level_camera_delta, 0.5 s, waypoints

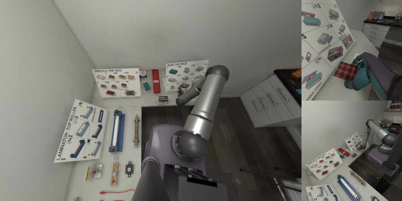R 318 888 513, -14 82 56, 97 0 25, 37, tips 15 12 124, 15 82 125, 6 45 63, -10 42 56, -22 42 51. Base. Camera 1769, 0 89 45, 100 0 0

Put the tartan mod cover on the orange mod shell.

R420496502501426499485t501512499i501488499r500500500l501499500 B500500500
